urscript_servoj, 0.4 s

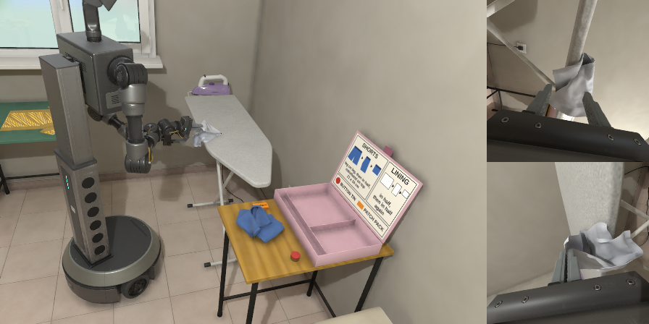R joints -9 12 -40 119 52 -23 -95, 484 -209 168, 97 -13 -20, -19 10 -98, 2. L joints 11 6 -73 74 38 7 -69, 474 -78 60, 83 -56 0, 0 0 100, 59. Torso joints 854. Base. Camera -648 -1543 1049, 64 56 -53, 70 -71 9
servoj([-0.1594, 0.2160, -0.6962, 2.0810, 0.9092, -0.4059, -1.6616]) # right
rq_move(250) # right
servoj([0.1923, 0.1089, -1.2728, 1.2957, 0.6648, 0.1214, -1.2046]) # left
rq_move(118) # left
set_torso([0.854])
set_base([0.000, 0.000, 0.0000])

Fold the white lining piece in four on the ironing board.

servoj([-0.1498, 0.1947, -0.6955, 2.1267, 0.9240, -0.4228, -1.7283]) # right
rq_move(255) # right
servoj([0.1884, 0.1406, -1.2791, 1.3347, 0.6581, 0.1164, -1.2045]) # left
set_base([0.000, 0.000, 0.0002])
